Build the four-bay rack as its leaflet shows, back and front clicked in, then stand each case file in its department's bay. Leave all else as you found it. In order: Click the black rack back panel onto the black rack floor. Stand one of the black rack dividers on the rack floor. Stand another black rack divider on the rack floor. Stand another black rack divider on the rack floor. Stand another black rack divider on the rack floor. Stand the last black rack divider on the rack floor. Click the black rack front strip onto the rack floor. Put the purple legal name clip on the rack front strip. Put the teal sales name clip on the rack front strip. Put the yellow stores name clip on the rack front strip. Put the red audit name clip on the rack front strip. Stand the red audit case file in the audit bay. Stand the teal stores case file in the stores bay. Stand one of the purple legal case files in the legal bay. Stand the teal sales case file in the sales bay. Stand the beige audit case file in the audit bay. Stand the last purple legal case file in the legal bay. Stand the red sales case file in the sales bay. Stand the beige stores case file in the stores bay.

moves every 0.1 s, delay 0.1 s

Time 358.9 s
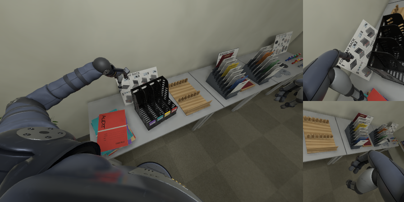C554 R634578297497600492545509589022t515528624i523565625m506565625r490540566l478539560e635551202 L465613375500600500475500403096t515512623i524394624m506394626r490460566l478461560e391577307 E524554

E559511
hold
hold
hold
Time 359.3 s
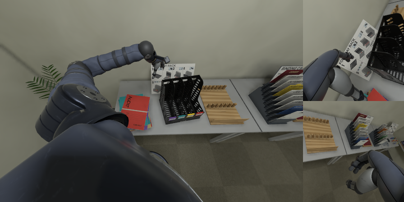C557 R649577251494600494571509569022t515528624i523565625m506565625r490540566l478539560e620550161 L513611379500600500445500416096t515512623i524394624m506394626r490460566l478461560e422576339 E542557

hold
hold
hold
L492511503499498500500t500497501i500503501m500503500
L482524507497496501500t500489501i500512501m500511499
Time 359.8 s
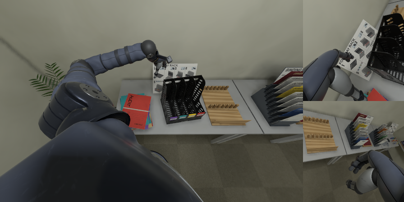C557 R649577250494600494572509569022t515528624i523565625m506565625r490540566l478539560e619550160 L515612379500600500444500417096t515512623i524394624m506394626r490460566l479461560e423576340 E543557

L473536511496494501500t500488501m500511500
L467544514496492501500t500487500i500512500m500512500
L464549516495492502500t500489500i500510500m500512500
L463550516494492502500t500487500i500512500m500512500
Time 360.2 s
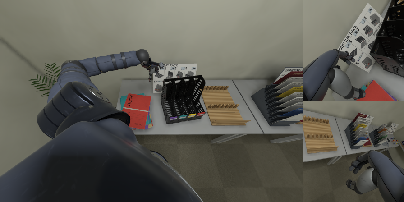C557 R649577250494600494572509569022t515528624i523565625m506565625r490540566l478539560e619550160 L502629384498600494453494412075t515498624i523408625m506407625r490460566l478461560e417574337 E543557

L464549515495491502500t500485500i500511500m500512500
L465548515495491501500t500487500i500511500m500512500
L465548515495492501500t500490500i500512500m500512500
L464548515495492501500t500491500i500512500m500512500
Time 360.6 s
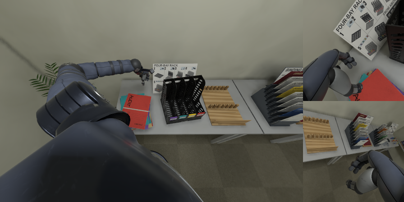C557 R649577250494600494572509569022t515528624i523565625m506565625r490540566l478539560e619550160 L486650391497599485465485408045t515482624i523422626m506423625r490460566l478461560e414576334 E543557

L464549515495491501500t500498499i500502499m500502499
L464550516495491501500t501482496i499509498m500509497r500499498l500500498
L466550515496492501500t500497500i500502500m500502500r500499500l501500500
L470547513496493500500
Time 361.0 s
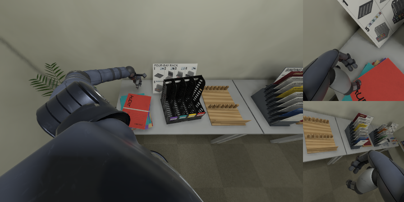C557 R649577250494600494572509569022t515528624i523565625m506565625r490540566l478539560e619550160 L471672398499597476477476405024t515471623i523432624m506432624r490460565l478461559e417584332 E543557

L480541508497495500500t500494499i500503500m500503500r500501500l501500500
L488535505499497501500t502476492i499513497m500512496r500500497l500500497
L495530503t500502500i500499500m501500500r500501500l499500500
L498526501m500496502r500500501l500500501
